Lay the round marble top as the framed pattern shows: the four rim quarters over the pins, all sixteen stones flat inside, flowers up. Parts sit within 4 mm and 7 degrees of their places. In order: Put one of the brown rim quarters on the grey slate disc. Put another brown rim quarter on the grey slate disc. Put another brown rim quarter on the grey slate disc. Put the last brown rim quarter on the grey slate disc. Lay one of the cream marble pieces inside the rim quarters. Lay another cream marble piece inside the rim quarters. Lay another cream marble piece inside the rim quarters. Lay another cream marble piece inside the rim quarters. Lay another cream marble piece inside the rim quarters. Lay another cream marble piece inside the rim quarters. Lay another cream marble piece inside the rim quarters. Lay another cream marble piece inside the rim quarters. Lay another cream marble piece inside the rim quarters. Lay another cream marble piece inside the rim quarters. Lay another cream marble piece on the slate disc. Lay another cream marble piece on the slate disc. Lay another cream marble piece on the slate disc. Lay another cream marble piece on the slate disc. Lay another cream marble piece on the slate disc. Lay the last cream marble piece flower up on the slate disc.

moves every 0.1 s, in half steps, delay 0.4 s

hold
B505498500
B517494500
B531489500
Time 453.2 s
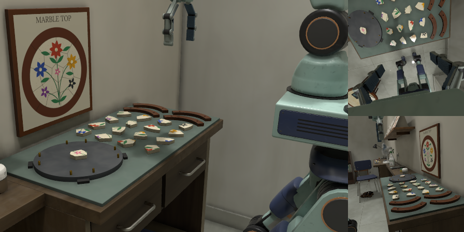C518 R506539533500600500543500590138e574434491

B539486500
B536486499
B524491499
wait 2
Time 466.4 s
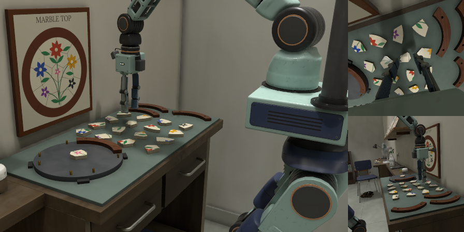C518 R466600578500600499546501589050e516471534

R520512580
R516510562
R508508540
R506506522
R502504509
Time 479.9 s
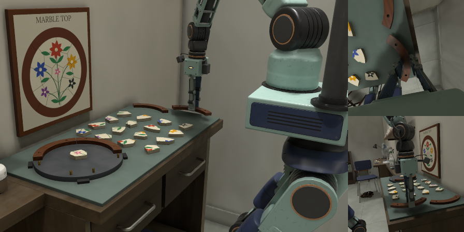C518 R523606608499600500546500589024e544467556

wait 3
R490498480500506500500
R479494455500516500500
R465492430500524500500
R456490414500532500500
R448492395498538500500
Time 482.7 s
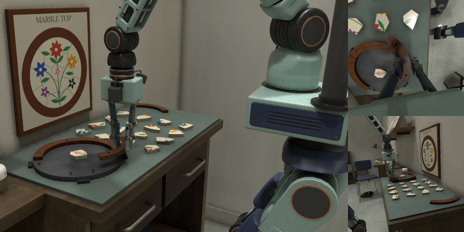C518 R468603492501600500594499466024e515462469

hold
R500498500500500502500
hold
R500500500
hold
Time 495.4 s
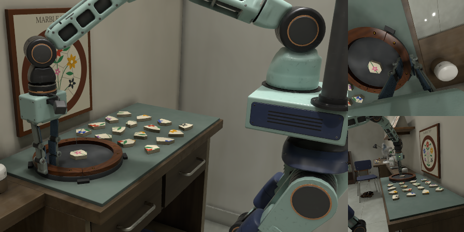C518 R425609471501600500449500414024e493492499

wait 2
R500492500
R500482500
R500476500
R501476504500502500500
R504482519500512500500
R506488540500524500515
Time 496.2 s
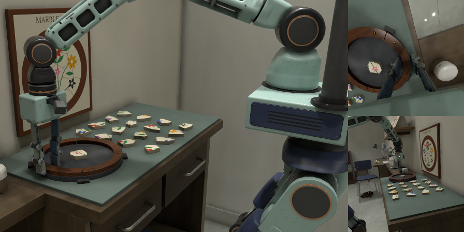C518 R425609471501600500449500414034e493491500

R509488565500540500500
R512486582500552500500
R517486599500562500500
R518488610498568500500
R518490614498570500500
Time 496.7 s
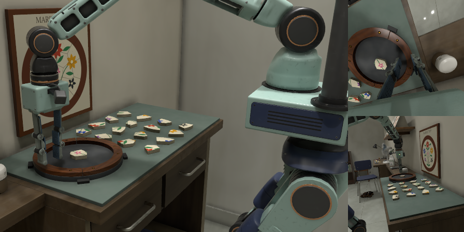C518 R426604475500600500442500419034e495487502

R518494614500570500500
R518498612500570500500
R516500611500568500500
R518500614500570498500
R518504614500570498500
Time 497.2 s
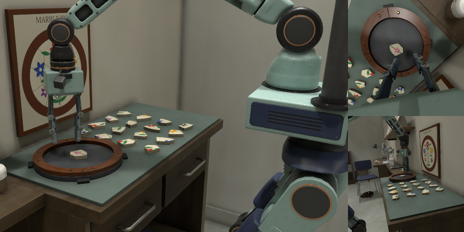C518 R430600502500600499407500464049e501479513

R518510614500570500500
R518512612502570500500
R517512606502566500500
R513514595500558500500
R512514582500550500500
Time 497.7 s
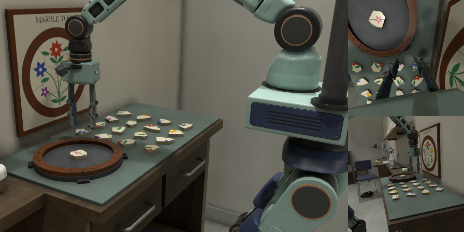C518 R434600532500600499404501530049e505479524

R510512561502538500500
R506508540502524500500
R504506521500514500500
hold
R502500502
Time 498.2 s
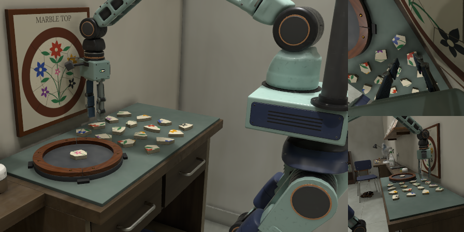C518 R438604559500600499437501577049e506485533

hold
hold
R498514498
R499526496
R498530498
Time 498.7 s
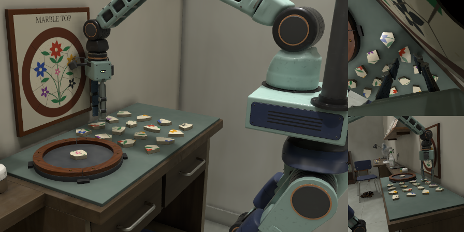C518 R439605565500600499447501585049e506487535

R498522500
R500514500
R500508500
hold
hold
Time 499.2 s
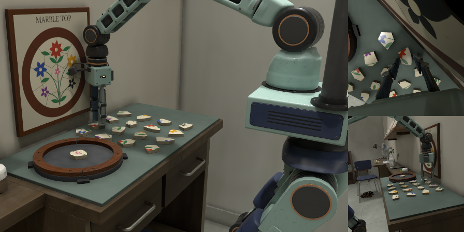C518 R439610565500600499447501585049e505489535

R500500500500500500483
hold
hold
hold
hold
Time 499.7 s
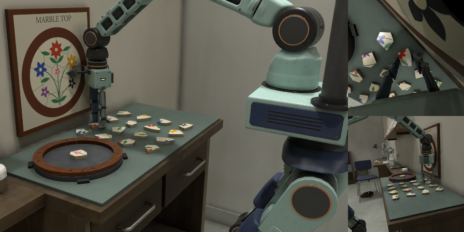C518 R439612565500600499447501585049e504491535

R500500500500500500493
R500498500500500500504
R500488500
R500476500
R500466500
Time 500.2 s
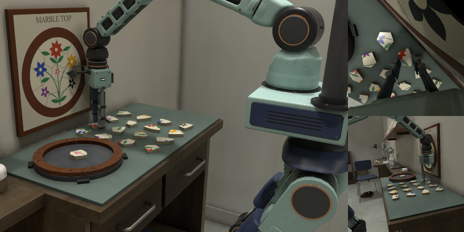C518 R439612565500600499447501585037e504491535

R500464500
R500472500
R502484498
R500492500
hold
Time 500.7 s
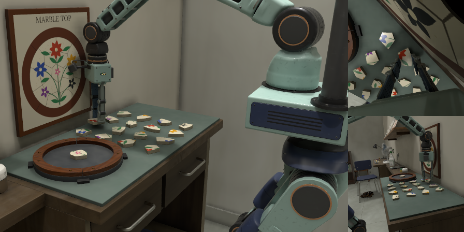C518 R439606565500600499447500585037e506488535

hold
hold
R496496481502498500500
R492490460500494500500
R487486434500492500500e492478462
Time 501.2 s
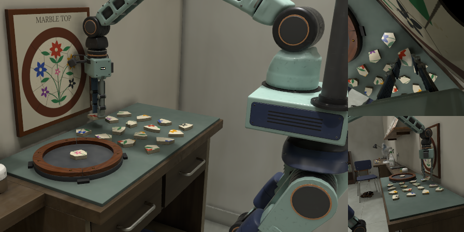C518 R439603565500600499447501585037e506485534

R482486419500490500500
R477488403500488500500
R475490393500486500500
R476498387500486500500
R476504389500486500500
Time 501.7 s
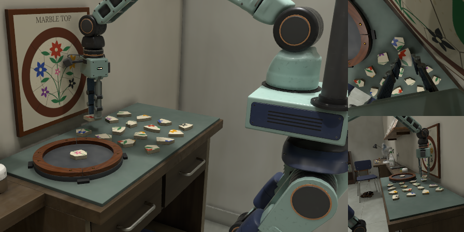C518 R437601554500600499443500582037e506482530

R478508398498486500500
R480510406498488500500
R483512421500490500500
R486512440500492500500
R491510463
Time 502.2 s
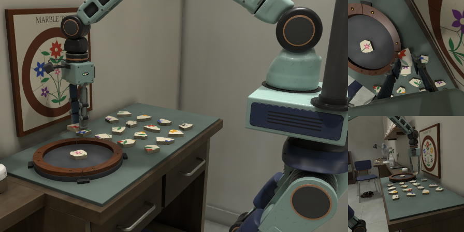C518 R431600526500600500433500574037e502479516

R496506481498498502500
R498502491500498502500
hold
hold
hold
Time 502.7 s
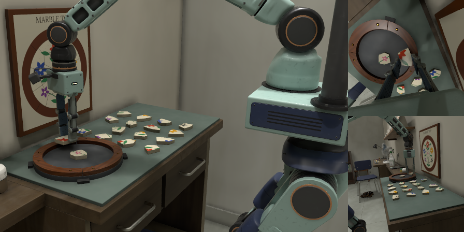C518 R427603509500600500428500569037e499481507

R500502500
R500506500
R500510500
R500510500
R500510500
R498510502
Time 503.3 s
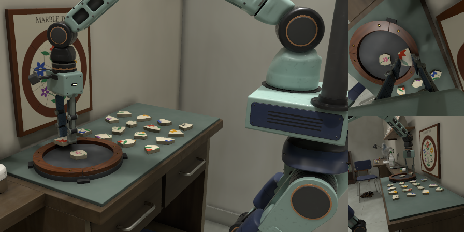C518 R427604508500600500427500569037e498482506

R497508504
hold
R500500502500500500510
R500500500500500500509
hold
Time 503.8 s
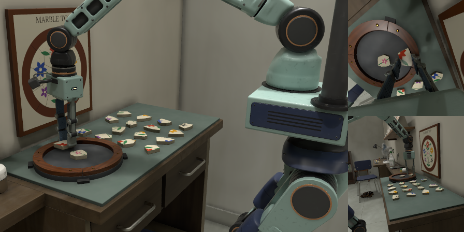C518 R427606509500600500427500569037e498483506

hold
hold
hold
R500492500
R502484502
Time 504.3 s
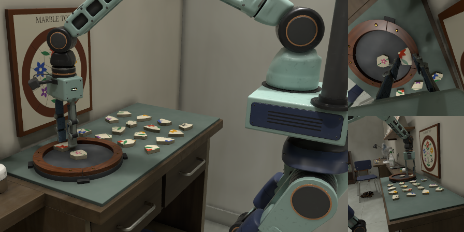C518 R427607509500600500427500569046e497484507

R518482514
R535486530500502500526
R556486548500504500500
R573486562500506500500
R587486575500506500500
R596488581500506498500
R599494584498506498500
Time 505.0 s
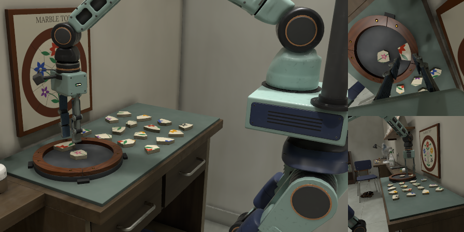C518 R430603512499600500428500569048e500479508

R597500583498506498500
R597506583500506498500
R598510581500506498500
R592514578500506498500
R585516572500506498500
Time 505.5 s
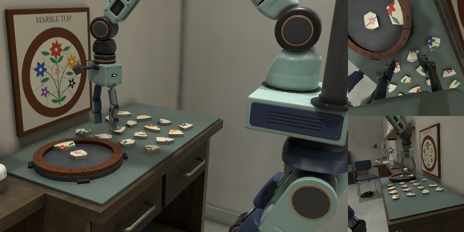C518 R454600532499600500432500573072e513465519

R570516559500506498500
R552514543
R535512528
R519508516
R507502507
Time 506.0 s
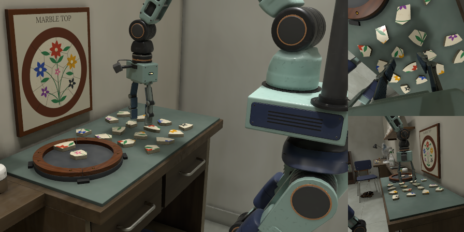C518 R479603554499600499436500577072e525461532

R502500502
R500500500500502500500
hold
R500502500
R498512500
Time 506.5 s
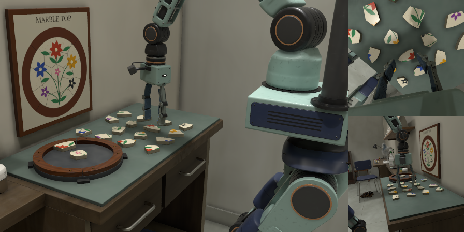C518 R487606561500600499437500578072e528461537

R498522500
R500526498
R500520500
R500512500
R500506500
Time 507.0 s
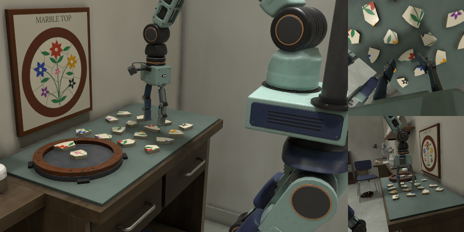C518 R487607561500600499438500578072e528462538

hold
hold
R500500500500502500483
hold
hold
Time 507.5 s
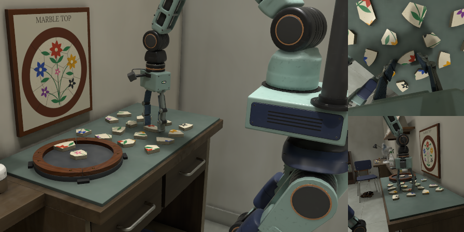C518 R487611561500600499438500578072e525465539

hold
hold
R500500500500500500494
R500498500
R500488500
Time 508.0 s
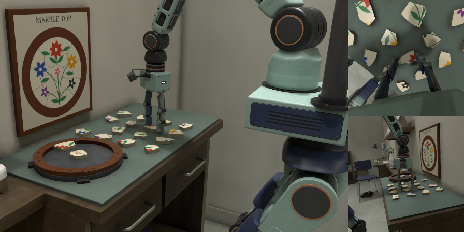C518 R487611561500600499438500579059e525465539

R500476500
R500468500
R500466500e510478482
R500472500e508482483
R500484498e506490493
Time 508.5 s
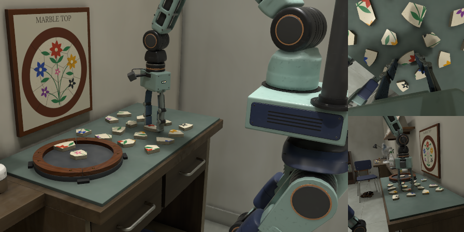C518 R487610561500600499438500579059e526464539

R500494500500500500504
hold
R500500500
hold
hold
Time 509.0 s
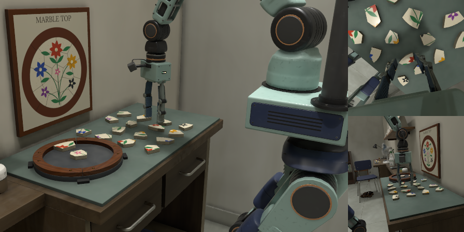C518 R487603560500600500438500579060e529459535

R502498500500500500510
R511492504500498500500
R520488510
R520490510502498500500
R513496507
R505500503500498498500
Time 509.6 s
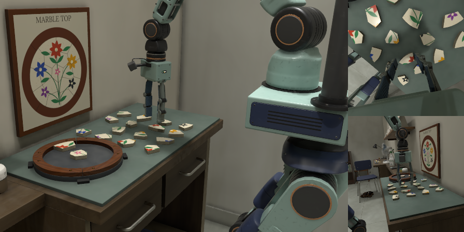C518 R487602561500600499438500579064e529459535

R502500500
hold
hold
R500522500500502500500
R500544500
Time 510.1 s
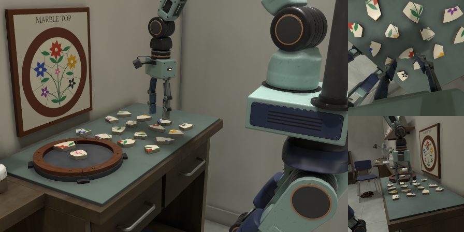C518 R491601563500600500437500578064e532457536

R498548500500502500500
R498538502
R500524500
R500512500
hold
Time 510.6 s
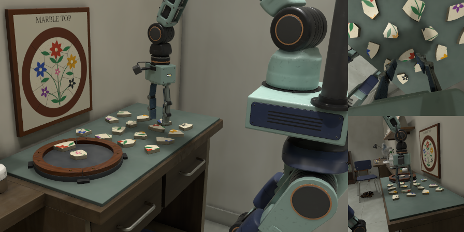C518 R491607562500600500438500578064e529460537

R500502500
R500500500500500500490
hold
hold
hold
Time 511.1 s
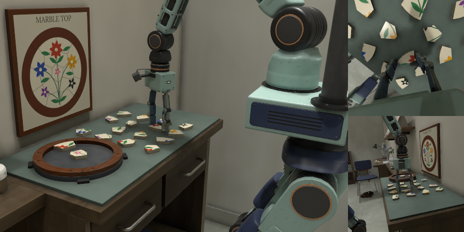C518 R491611562500600500438500578064e526464539

R500498500
R500488500500500500494
R500476500
R500468500
R500466500
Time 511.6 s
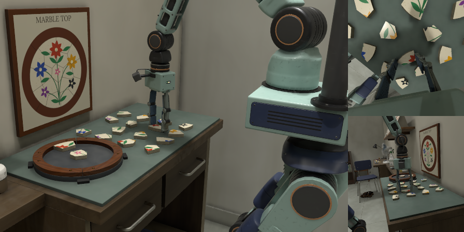C518 R491611562500600500438500578059e526464539

R500472500
R500482500
hold
hold
hold
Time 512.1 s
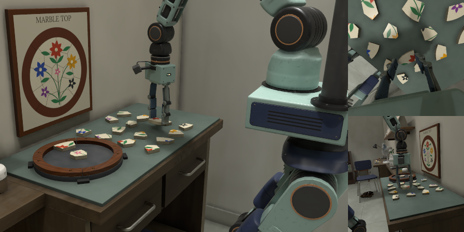C518 R491604562500600500438500578059e529460537

R486496487500508500500
R469492471500516500500
R448490453500522500500
R435490440500528500500
R423492427500536500500
R418492424500538502500
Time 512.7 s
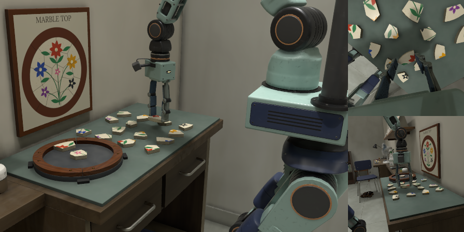C518 R490603561500600500440500580059e530458536

R414492419500540502500
R412494419500540502500
R412498419500540502500
R414500419500540500500
R414502419500540500500
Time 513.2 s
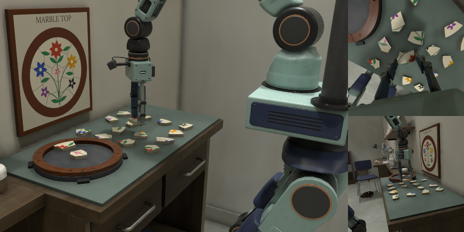C518 R472600545500600500465500594059e520459522

R412504419500540502500
R414506421500538502500
R414508421500540502500
R420510422500538502500e463556441
R427510430500534502500
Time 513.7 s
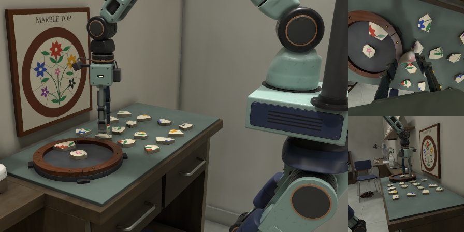C518 R449600523501600500502500600059e508467505

R440510445500528502500
R453508458500522502500
R471506474500514502500
R483504484500508502500
R493502494
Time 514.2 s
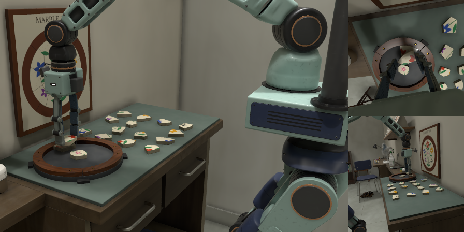C518 R427602502501600500537499593059e498481490

hold
hold
hold
R500500500
R500504500
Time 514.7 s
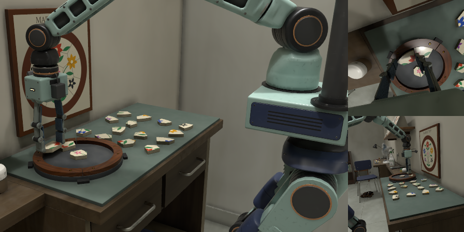C518 R419604495500600500548500588059e495488486

R502508502
R502510502
R500510502500502500500
R498510502
R495510503500502500500
R497506504500502500500
